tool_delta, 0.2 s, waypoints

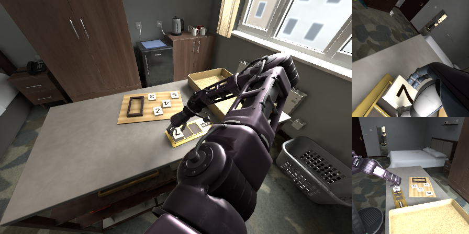R 3 509 393, -13 99 4, -89 -10 -45, 44, tips 13 11 105, 20 68 106, 5 68 105, -9 35 47, -18 35 43. Base. Head -61 46. Camera 1380, 0 72 70, 100 0 0

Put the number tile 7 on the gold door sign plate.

R497500503500500500485t502531492i499485498m500484496r500500500l501499501 B500500500
